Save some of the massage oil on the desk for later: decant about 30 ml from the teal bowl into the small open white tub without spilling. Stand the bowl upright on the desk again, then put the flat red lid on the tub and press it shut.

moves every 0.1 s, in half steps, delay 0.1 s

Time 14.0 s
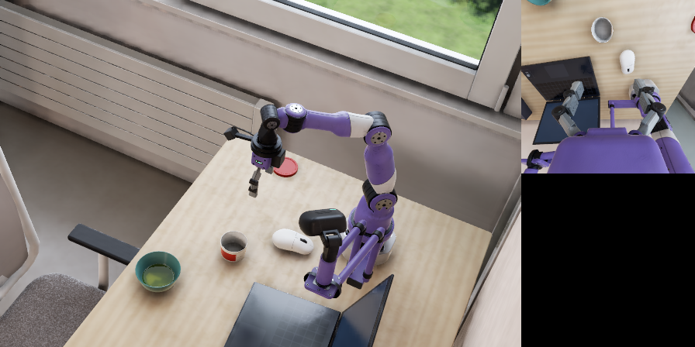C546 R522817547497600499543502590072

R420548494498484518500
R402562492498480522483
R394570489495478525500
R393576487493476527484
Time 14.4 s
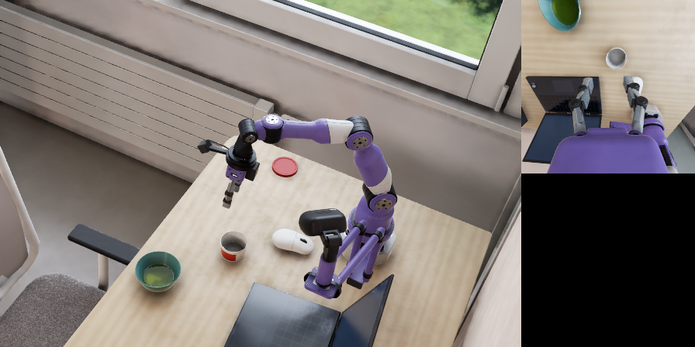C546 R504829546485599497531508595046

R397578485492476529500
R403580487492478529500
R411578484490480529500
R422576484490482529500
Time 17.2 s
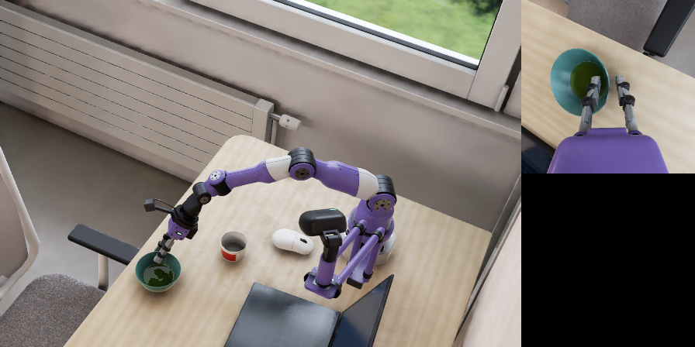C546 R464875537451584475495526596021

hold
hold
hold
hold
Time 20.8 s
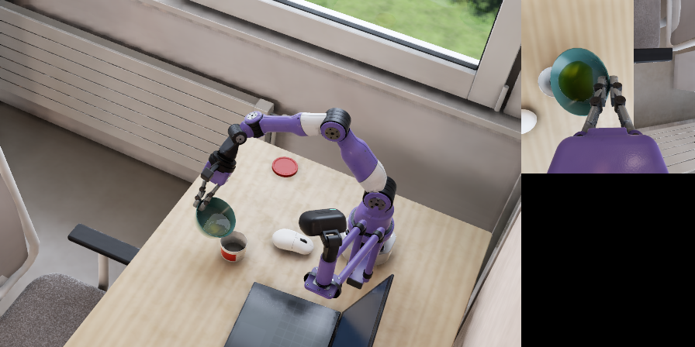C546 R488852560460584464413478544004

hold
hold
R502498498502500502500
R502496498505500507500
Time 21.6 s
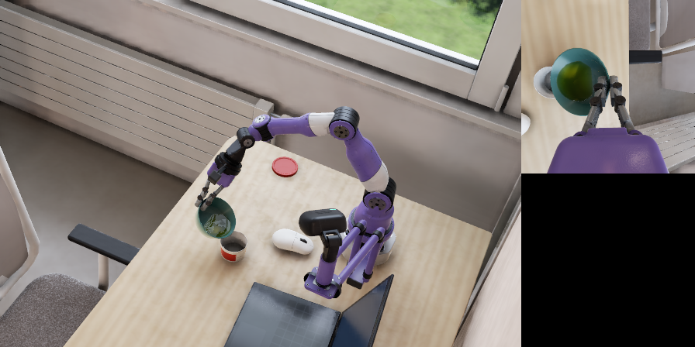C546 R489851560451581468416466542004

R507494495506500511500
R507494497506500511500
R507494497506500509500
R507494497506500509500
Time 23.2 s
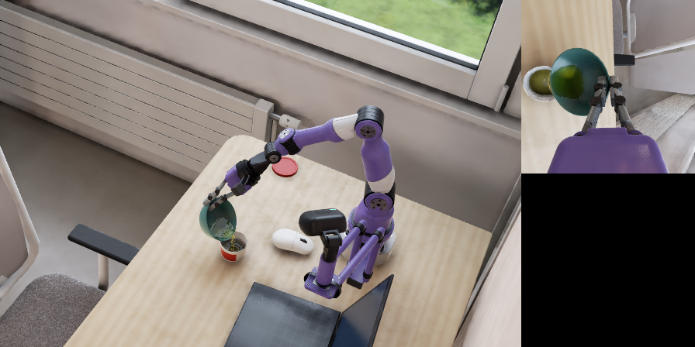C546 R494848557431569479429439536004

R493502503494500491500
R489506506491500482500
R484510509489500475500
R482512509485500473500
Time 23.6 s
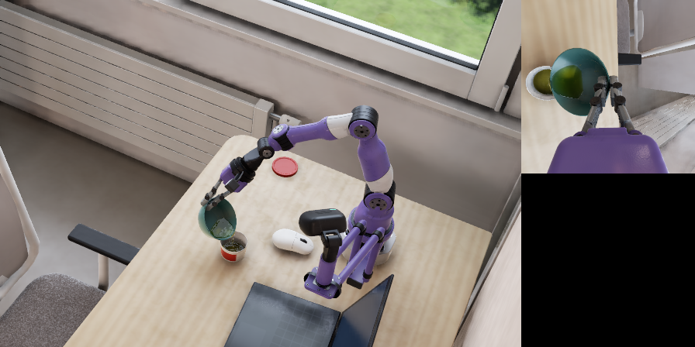C546 R492849558438575475423449538004

R484512509485502473500
R486512507487502475500
R489510506489500482500
R493506505494500489500
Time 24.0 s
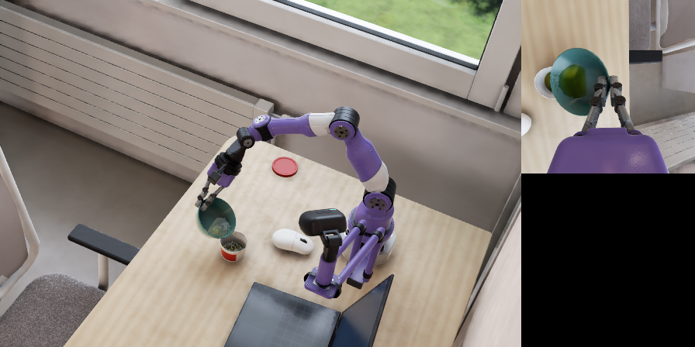C546 R489851560454583467415470543004

R498502502497500495500
hold
hold
R500500500500500498500
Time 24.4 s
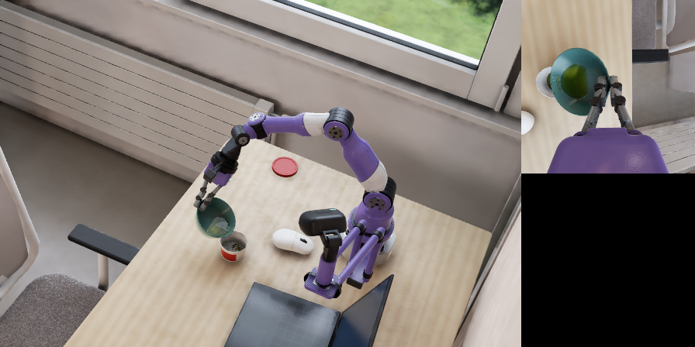C546 R488852560457583465414474544004

hold
hold
hold
hold
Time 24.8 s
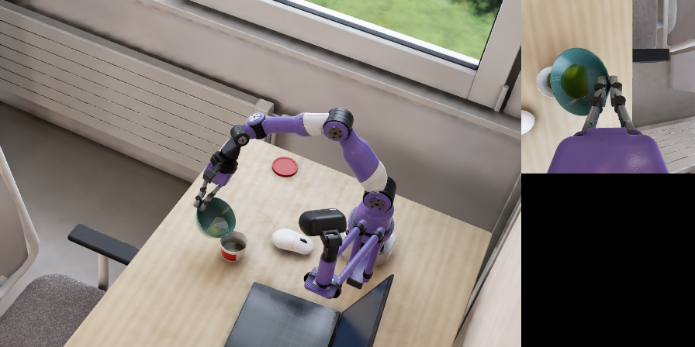C546 R488852560458584466414474544004

hold
hold
hold
R502496500501500504500
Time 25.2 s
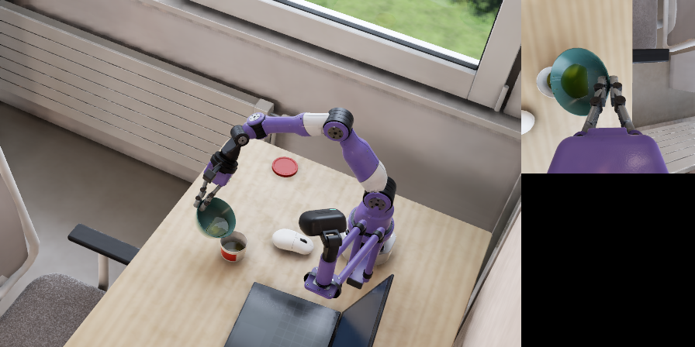C546 R488852560458584466414474544004

R504494499502500509500
R507492495507500514500
R509490494511500518500
R512488492510500520500
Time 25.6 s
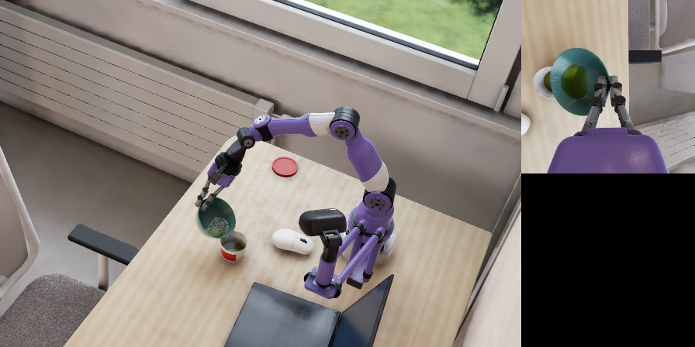C546 R489851559451581469416465542004

R514490493510500520500
R513492495511500518500
R511492496509500516500
R509492496507498514500
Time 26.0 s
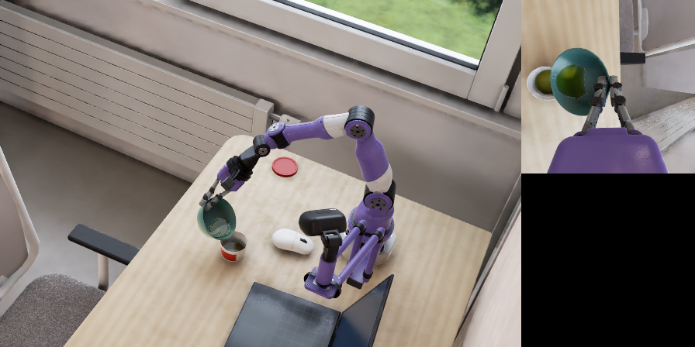C546 R492849558438575476423449539004

R509494496506498511500
R509496496506500511500
R509496496506500511500
R509496496504500511500
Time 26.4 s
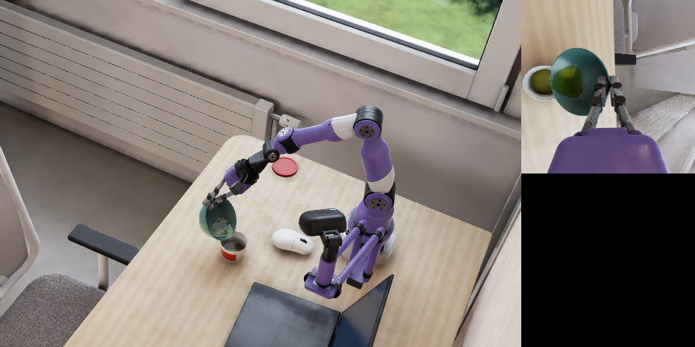C546 R494848557431569479428440536004

R507496495504500509500
R507498495504500509500
R505498497505500507500
R502498498
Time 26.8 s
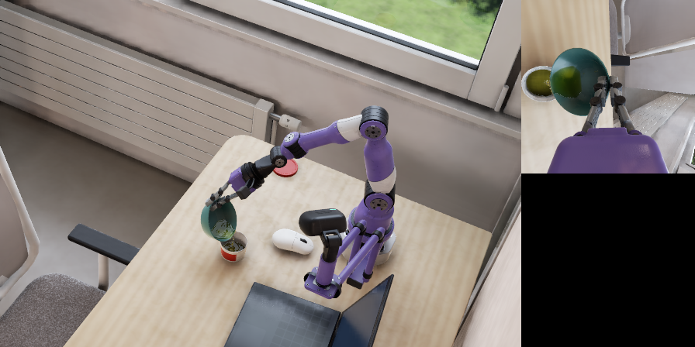C546 R496847556426565481433434534004

hold
hold
hold
R496502501497500495500
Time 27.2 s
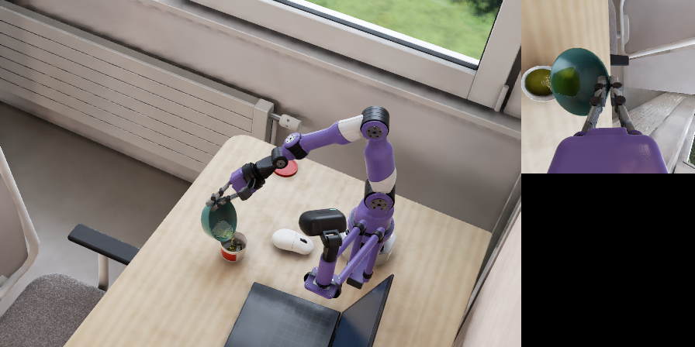C546 R496847556426564482434433533004

R491504504492500488500
R486506507489500482500
R482508511487500475500
R480510510486500471500
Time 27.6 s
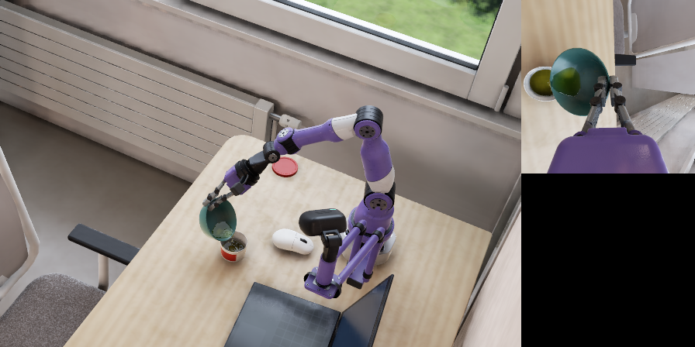C546 R493848557433571478427443537004

R482512511486500471500
R484514509485502473500
R486512509487502475500
R489508506489500482500
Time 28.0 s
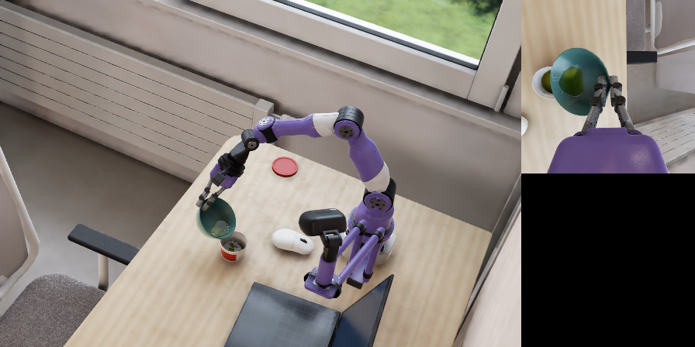C546 R490851559451581469416466543004

R493506503494500489500
R498504502497500495500
hold
hold
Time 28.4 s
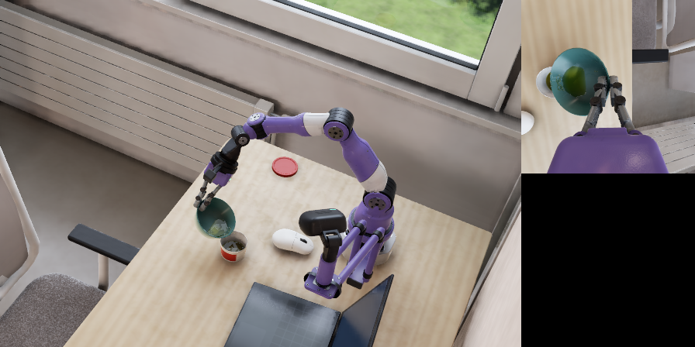C546 R488852560457583465414474544004

R500498500500500498500
hold
hold
hold
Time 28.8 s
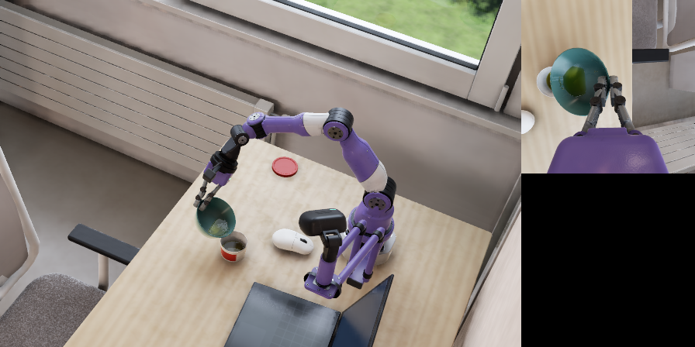C546 R488852560458584466414474544004

hold
hold
hold
hold
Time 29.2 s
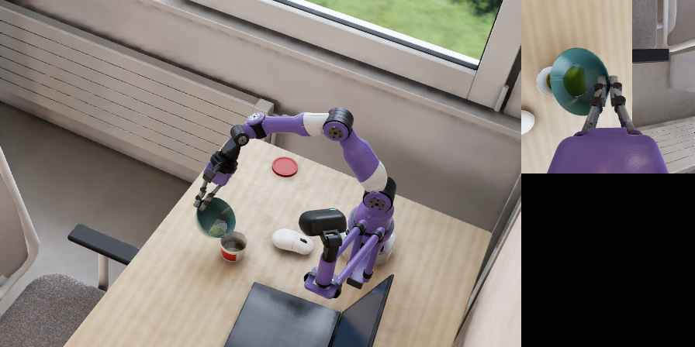C546 R488852560458584466414474544004

hold
R496500497498500498500
R493500495495500493500
R487502491494500489500
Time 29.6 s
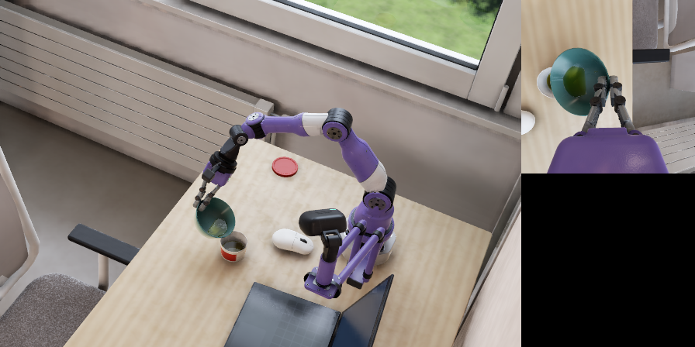C546 R488852560459584465413476544004

R482502490491500484500
R476504485487504481500
R473506480485510481500
R470506478485520481500
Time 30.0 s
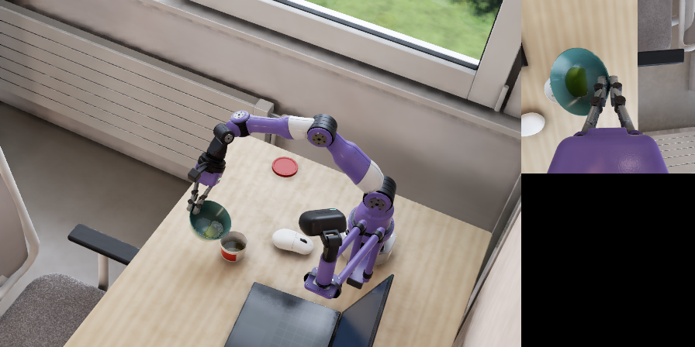C546 R483853557470586459412491547004

R468508475487528483500
R469508471486538489500
R469508469485546493500
R469506471487550493500
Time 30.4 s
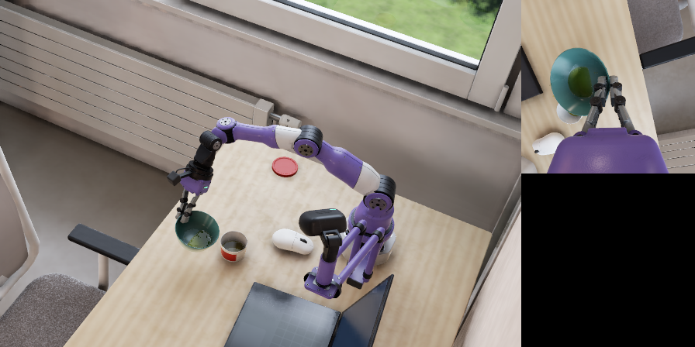C546 R477855551469585457426507567004

R471508472489550492500
R471508470489552494500
R469508469489552494500
R471510472489550494500
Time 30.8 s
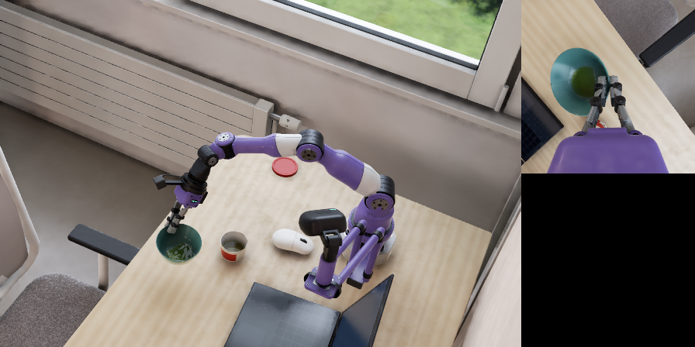C546 R470857544458583464457517589004

R475516474491546494500
R480528480493538495500
R485540485495528497500
R489548492496518499500
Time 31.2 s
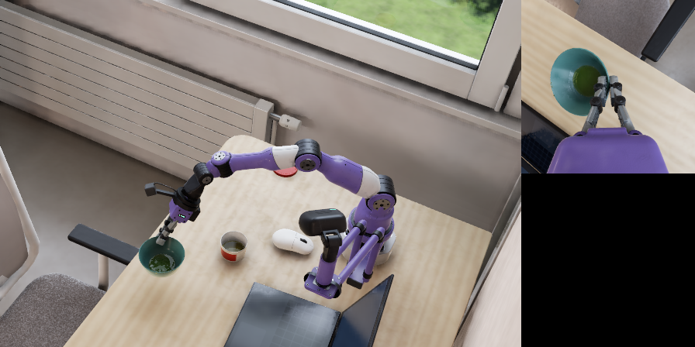C546 R465863538453584473488525596004

R495552497498510500500
R498546500
R500534500500502500500
R502520502
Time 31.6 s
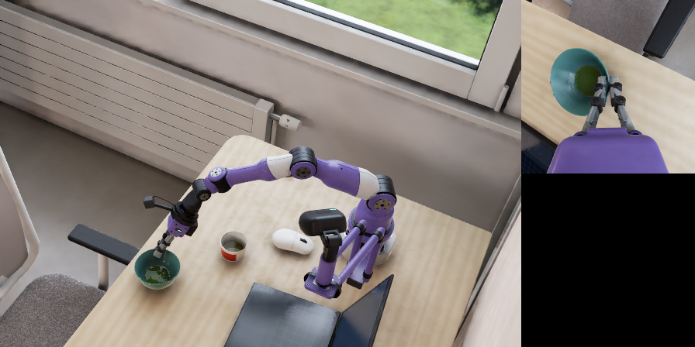C546 R463873537451584475494526596004

R502510502500500500521
R500504500
hold
hold
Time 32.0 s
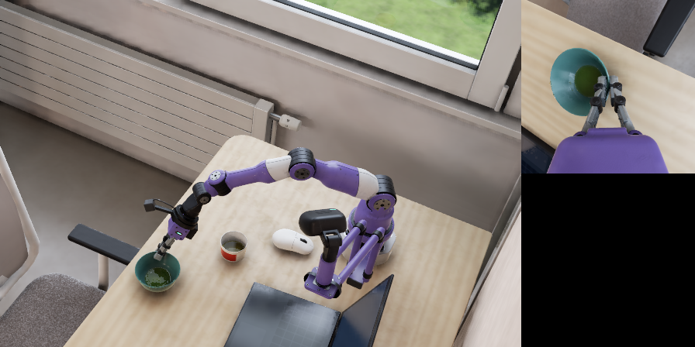C546 R464875537451584475495526596004

hold
hold
hold
hold
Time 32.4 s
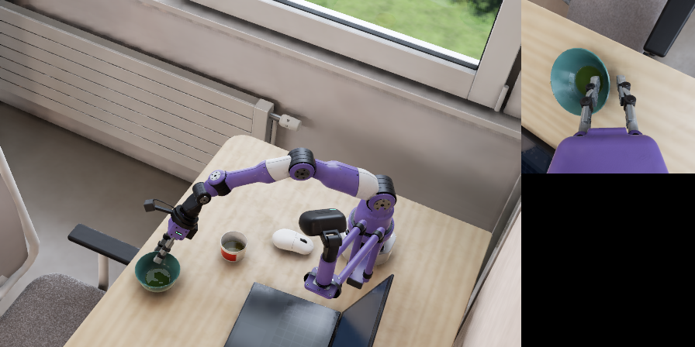C546 R464875537451584475495526596027

hold
hold
R502490502
R507480505
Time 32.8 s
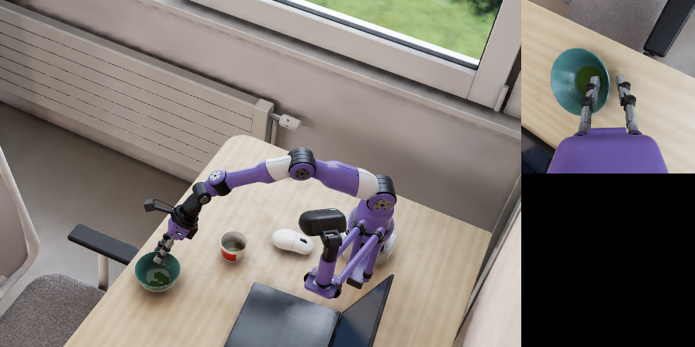C546 R464875537451584475495526596027

R516468511500502498500
R526458522501506496500
R541458541503510495500
R557464560504516491500
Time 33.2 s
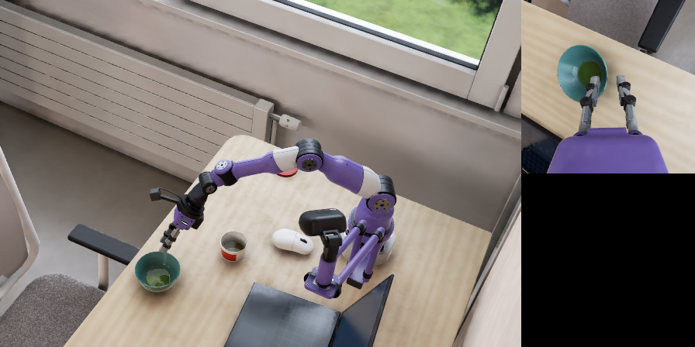C546 R468867541452584477498525597027

R572476578505522485500
R580490589507526483540
R583500594508528481540
R587504595506528481540
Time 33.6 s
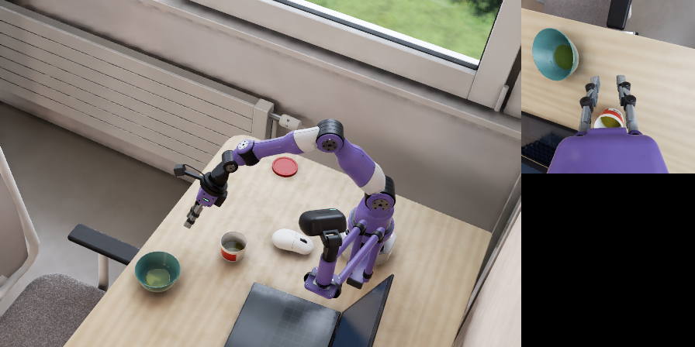C546 R484863559457590488517521596027

R587506595504528480540
R587508595504528480540
R587508595502528480533
R587508595502528478500
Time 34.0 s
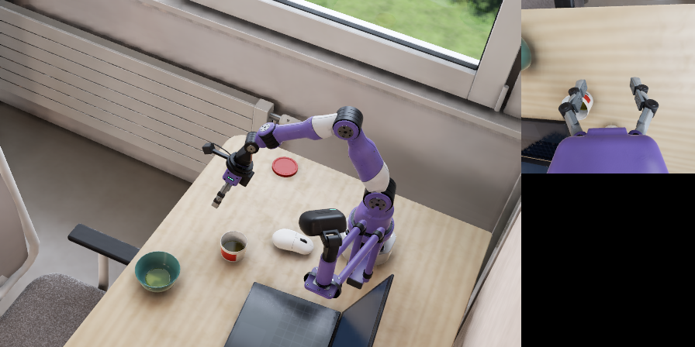C546 R501864577466594497537516592067

R587508595500528478500
R587506595500528480500
R587506593500528482500
R587506593498528481500
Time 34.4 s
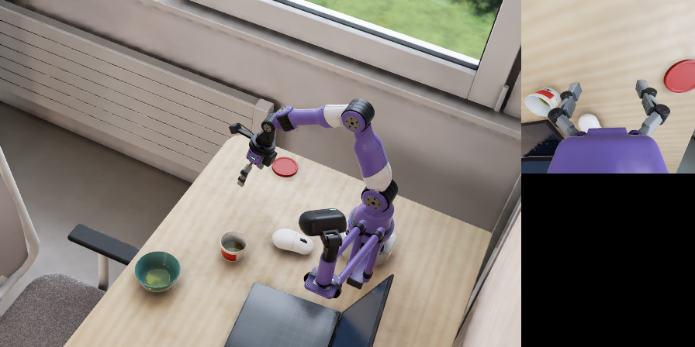C546 R522865601482598503559509580082

R585508593496528481500
R580510588496528481500
R569516573497522483500
R554524556498516487500
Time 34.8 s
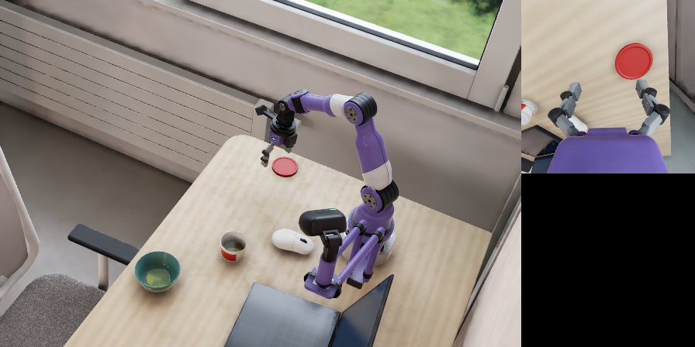C546 R539867618494600501573504568082

R532530533500512492500
R515530517
R507524507500502498500
R502518502
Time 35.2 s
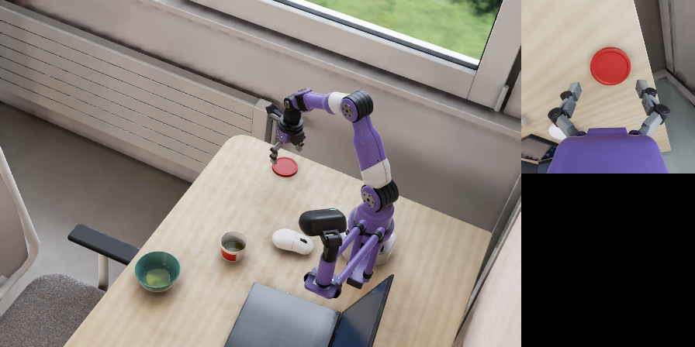C546 R547873627500600500579500561082

R500508500
hold
hold
hold
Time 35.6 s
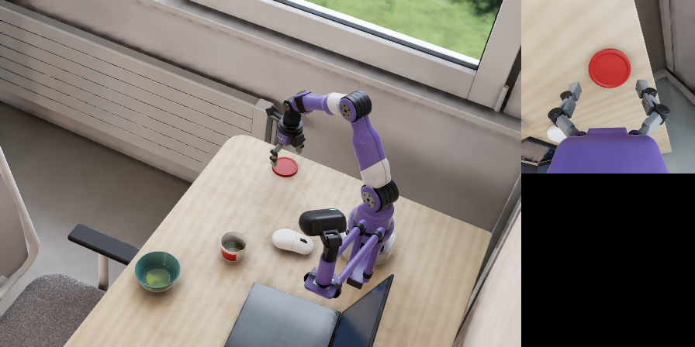C546 R547875627500600500579500561082

R500508502
R500518502
R501528504
R501532504
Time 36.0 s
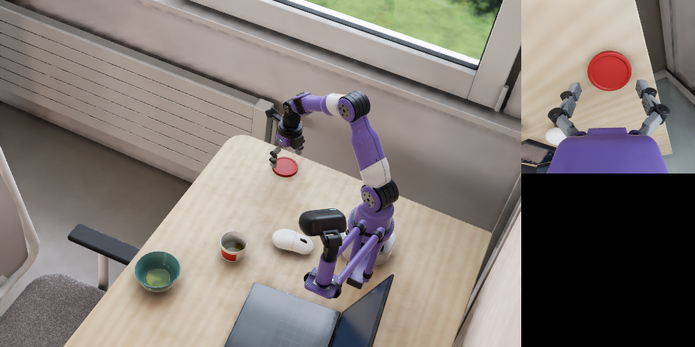C546 R547877627500600500579500561082

R502530502
R500526500
R500518500
R500510500
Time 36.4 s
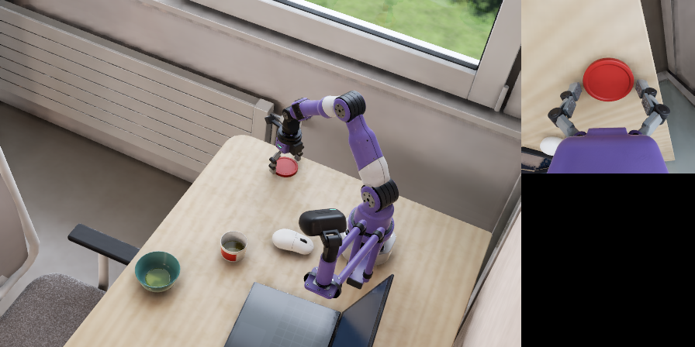C546 R547884627500600500579500561082

hold
hold
R500500500500500500480
hold
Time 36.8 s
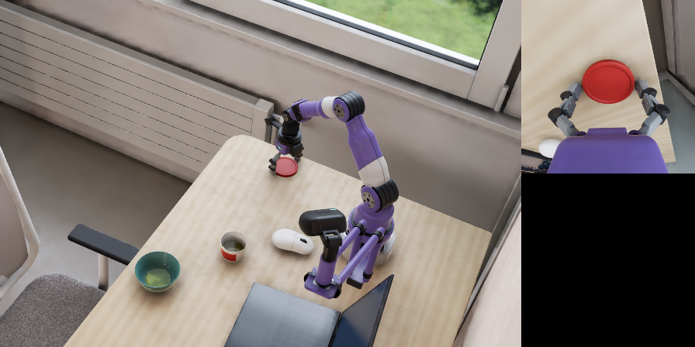C546 R547885627500600500579500561082

hold
hold
hold
hold
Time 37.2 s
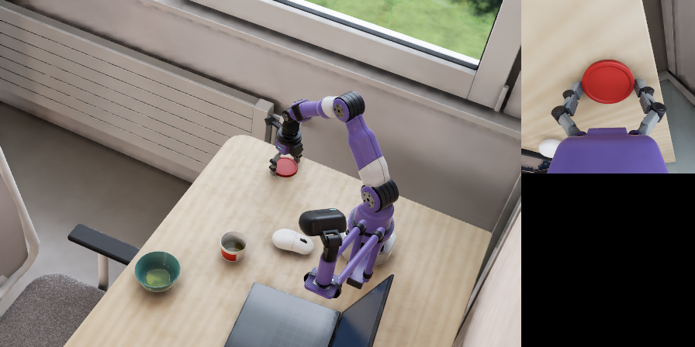C546 R547885628500600500579500561077

hold
hold
R500490500
R500476500
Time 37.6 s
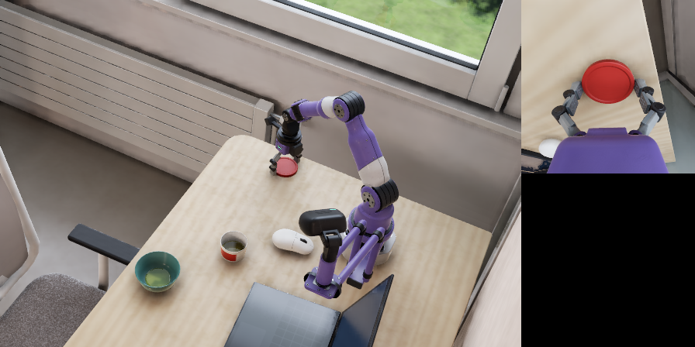C546 R547885628500600500579500561077

R500458500
R497442495500498500500
R490436480500492500500
R482442460498484500500
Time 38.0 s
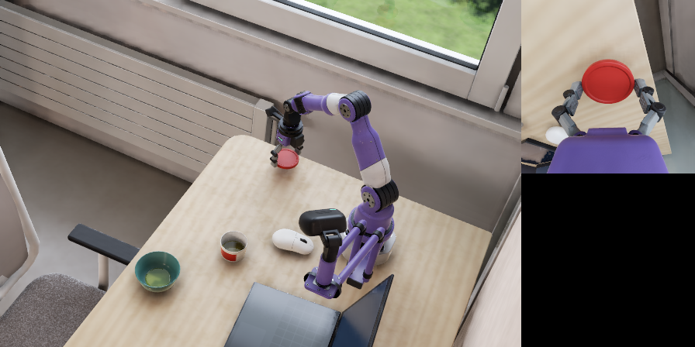C546 R546874626500600501578500562077

R470458435498476500500
R460474414498468500500
R453486399498462500500
R450490392498458500500
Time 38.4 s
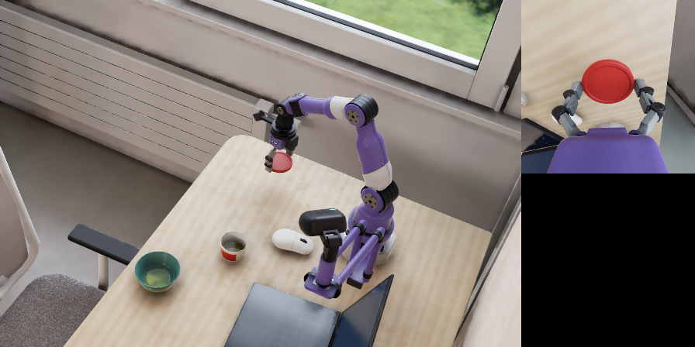C546 R539866611500600501564499577077

R449492390498458500500
R449492388498458502500
R449492388498458502500
R449492390498458500500
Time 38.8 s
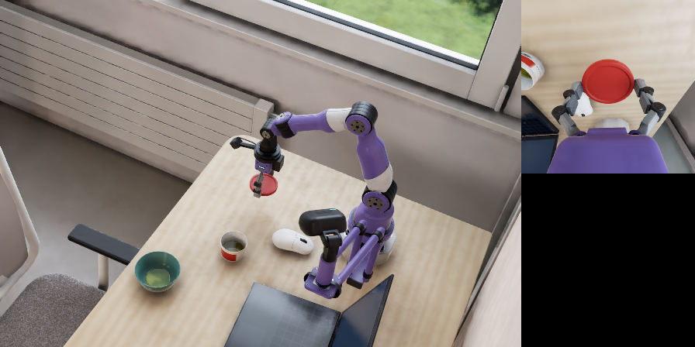C546 R529864590500600501541499591077

R449492390496458499500
R449494390496458501500
R451496396498460502500
R457500408498464502500
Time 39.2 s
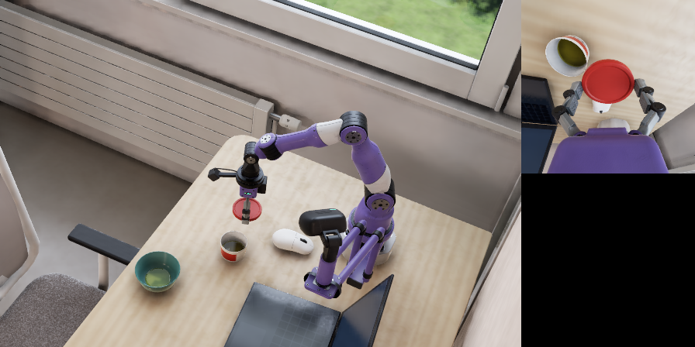C546 R517862563501600501506499600077

R467504428498474502500
R477508451498482502500
R487510473498490502500
R496508491
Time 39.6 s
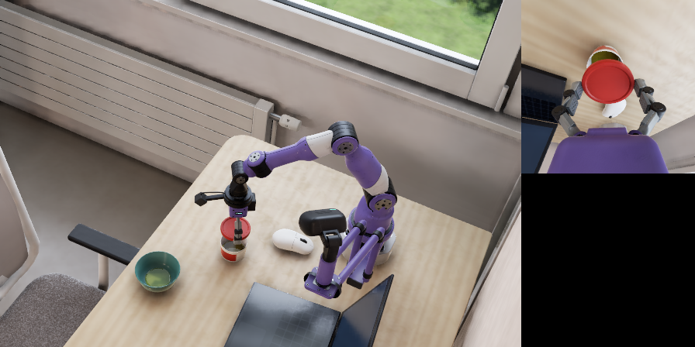C546 R511863549500600501489500599077

R498504498
hold
hold
hold
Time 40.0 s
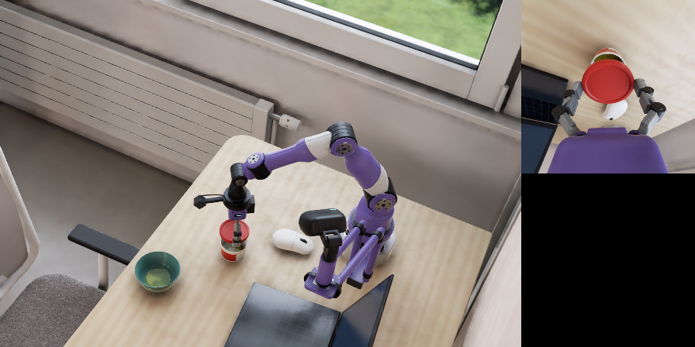C546 R510864548500600500488500599077

R500510500
R500520500
R502528500
R502534500
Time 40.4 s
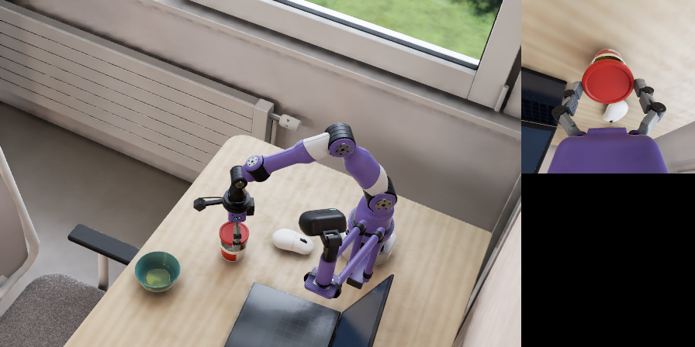C546 R510867548500600500488500599077

R502532500
R500526500
R500520500
R500516500
